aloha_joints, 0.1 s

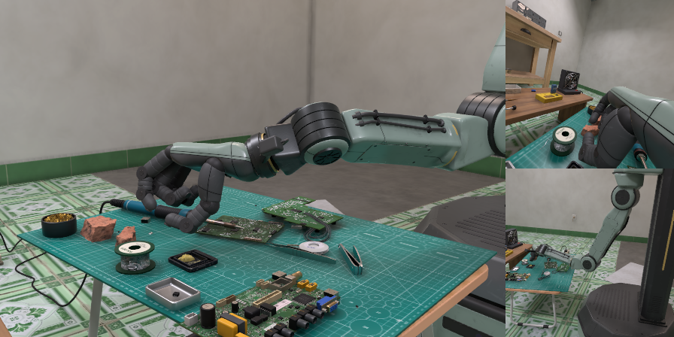R joints 12 19 79 -48 -46 79, 758 -251 58, 55 -21 -81, 31 -85 43, 10, tips 22 36 129, 23 77 130, 8 52 89, -13 48 79. Torso joints 139. Camera 1086 389 289, -60 -77 -22, -79 62 0
[0.214, 0.327, 1.376, -0.832, -0.797, 1.375, 0.09, 0.022, 0.036, 0.129, 0.023, 0.077, 0.130, 0.008, 0.052, 0.089, -0.013, 0.048, 0.079, 0.139]

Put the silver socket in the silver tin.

[0.270, 0.344, 1.382, -0.766, -0.836, 1.257, 0.09, 0.022, 0.036, 0.128, 0.023, 0.077, 0.130, 0.008, 0.053, 0.089, -0.013, 0.048, 0.079, 0.139]
